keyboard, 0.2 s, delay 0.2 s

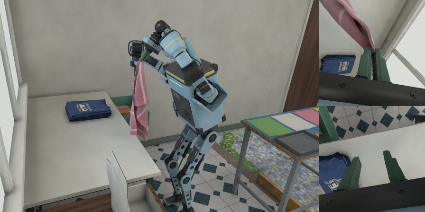R -134 564 1789, 0 100 -1, 44 -1 -90, 42. L -79 355 1432, -52 84 -15, -70 -51 -50, 5. Base. Camera 1769, 2 40 91, 100 -6 0

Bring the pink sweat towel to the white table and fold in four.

L> z2 B -1 -8 -0.1
